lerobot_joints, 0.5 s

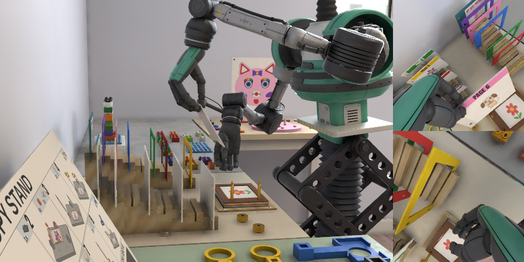R joints 17 25 -45 125 33 -76 148, 370 71 80, 17 93 -31, 17 -34 -92, 15, tips 15 32 124, 21 62 126, 4 62 125, -13 62 122, -28 64 109. L joints 85 62 -62 100 86 -95 31, 478 267 263, -44 -5 -89, -89 13 44, 0, tips 16 -40 124, 21 -54 126, 4 -52 125, -12 -50 121, -27 -50 110. Torso joints 246. Base. Camera 664 1334 391, -17 -97 -17, -99 17 1
{"right_j1.pos": 17.1, "right_j2.pos": 24.9, "right_j3.pos": -44.7, "right_j4.pos": 124.5, "right_j5.pos": 33.1, "right_j6.pos": -75.9, "right_j7.pos": 148.1, "right_grip.pos": 15, "right_thumb_x.pos": 15.1, "right_thumb_y.pos": 32.2, "right_thumb_z.pos": 124.4, "right_index_x.pos": 20.9, "right_index_y.pos": 61.8, "right_index_z.pos": 125.7, "right_middle_x.pos": 4.1, "right_middle_y.pos": 61.8, "right_middle_z.pos": 125.2, "right_ring_x.pos": -12.7, "right_ring_y.pos": 62.0, "right_ring_z.pos": 121.5, "right_little_x.pos": -27.9, "right_little_y.pos": 64.1, "right_little_z.pos": 108.9, "left_j1.pos": 84.7, "left_j2.pos": 62.1, "left_j3.pos": -62.0, "left_j4.pos": 100.5, "left_j5.pos": 86.5, "left_j6.pos": -95.3, "left_j7.pos": 31.2, "left_grip.pos": 0, "left_thumb_x.pos": 15.7, "left_thumb_y.pos": -40.0, "left_thumb_z.pos": 123.8, "left_index_x.pos": 20.6, "left_index_y.pos": -53.7, "left_index_z.pos": 125.6, "left_middle_x.pos": 3.7, "left_middle_y.pos": -52.3, "left_middle_z.pos": 124.7, "left_ring_x.pos": -12.2, "left_ring_y.pos": -50.4, "left_ring_z.pos": 121.0, "left_little_x.pos": -27.1, "left_little_y.pos": -49.6, "left_little_z.pos": 109.7, "t1.pos": 245.9, "forward.pos": 0.0, "left.pos": 0.0, "turn_left.pos": 0.0}

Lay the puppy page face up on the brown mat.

{"right_j1.pos": 15.4, "right_j2.pos": 29.9, "right_j3.pos": -42.7, "right_j4.pos": 129.2, "right_j5.pos": 31.1, "right_j6.pos": -58.0, "right_j7.pos": 138.6, "right_grip.pos": 15, "right_thumb_x.pos": 15.5, "right_thumb_y.pos": 31.6, "right_thumb_z.pos": 124.1, "right_index_x.pos": 20.9, "right_index_y.pos": 61.8, "right_index_z.pos": 125.7, "right_middle_x.pos": 4.1, "right_middle_y.pos": 61.9, "right_middle_z.pos": 125.1, "right_ring_x.pos": -12.7, "right_ring_y.pos": 62.5, "right_ring_z.pos": 121.5, "right_little_x.pos": -27.8, "right_little_y.pos": 64.1, "right_little_z.pos": 108.9, "left_j1.pos": 85.0, "left_j2.pos": 57.6, "left_j3.pos": -66.3, "left_j4.pos": 100.8, "left_j5.pos": 91.5, "left_j6.pos": -99.8, "left_j7.pos": 38.1, "left_grip.pos": 0, "left_thumb_x.pos": 15.8, "left_thumb_y.pos": -55.0, "left_thumb_z.pos": 117.9, "left_index_x.pos": 20.0, "left_index_y.pos": -43.6, "left_index_z.pos": 121.6, "left_middle_x.pos": 4.6, "left_middle_y.pos": -49.8, "left_middle_z.pos": 123.7, "left_ring_x.pos": -12.1, "left_ring_y.pos": -49.2, "left_ring_z.pos": 120.3, "left_little_x.pos": -27.9, "left_little_y.pos": -50.4, "left_little_z.pos": 109.6, "t1.pos": 245.2, "forward.pos": 0.0, "left.pos": 0.0, "turn_left.pos": 0.0}
